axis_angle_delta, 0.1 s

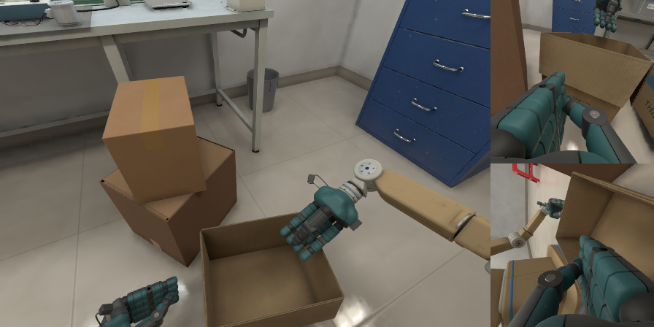R 463 -311 326, -8 86 -50, 20 -48 -86, 0, tips 0 14 179, 43 25 197, 14 25 197, -14 25 197, -43 25 197. L 526 82 158, 14 -96 -23, -97 -18 18, 0, tips 0 -13 179, 43 -24 197, 14 -24 197, -14 -24 197, -43 -24 197. Head -26 43. Camera 252 -38 911, 65 -32 -69, -44 -90 0

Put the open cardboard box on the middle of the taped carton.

right position: -1.5 -6.1 1.4; rotation: -0.08 -1.00 0.00 1.5; thumb: 0.0 2.8 -2.2; index: 0.0 -1.1 -0.2; middle: 0.0 -0.8 -0.1; ring: 0.0 -0.8 -0.1; little: 0.0 -1.0 -0.2
left position: -0.1 -0.6 0.0; rotation: 0.85 -0.23 0.48 0.1; thumb: 0.0 -2.7 -2.1; index: 0.0 0.7 -0.1; middle: 0.0 1.3 -0.2; ring: 0.0 1.3 -0.2; little: 0.0 0.7 -0.1
